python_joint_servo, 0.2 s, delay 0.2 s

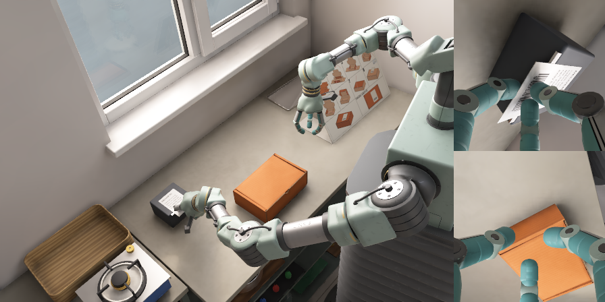R joints 86 52 -98 109 114 -88 -27, 460 -240 204, -1 14 -99, -34 93 13, 31, tips 0 -24 147, 20 12 146, -20 11 146. L joints 60 26 -81 59 49 -39 -67, 740 195 85, 70 -13 -71, 51 78 36, 10, tips 0 10 147, 15 -9 147, -10 -5 147. Torso joints 446. Base. Camera -32 846 1291, 45 -55 -70, -84 -53 -13
right.servo_j([1.504, 0.912, -1.715, 1.909, 1.994, -1.530, -0.476])
right.gripper.move(0.031)
right.move_thumb(0.000, -0.024, 0.147)
right.move_index(0.020, 0.012, 0.146)
right.move_middle(-0.020, 0.011, 0.146)
left.servo_j([1.055, 0.458, -1.416, 1.036, 0.847, -0.685, -1.163])
left.gripper.move(0.010)
left.move_thumb(0.000, 0.010, 0.147)
left.move_index(0.015, -0.009, 0.147)
left.move_middle(-0.010, -0.005, 0.147)
torso.move(0.446)
base.move(0.000, 0.000, 0.000)

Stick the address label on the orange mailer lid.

right.servo_j([1.504, 0.911, -1.715, 1.908, 1.995, -1.530, -0.477])
right.move_thumb(0.000, -0.023, 0.147)
right.move_middle(-0.020, 0.012, 0.146)
left.servo_j([1.056, 0.455, -1.419, 1.031, 0.853, -0.684, -1.168])
left.gripper.move(0.000)
left.move_thumb(0.000, 0.003, 0.143)
left.move_index(0.006, -0.004, 0.142)
left.move_middle(-0.002, -0.001, 0.142)
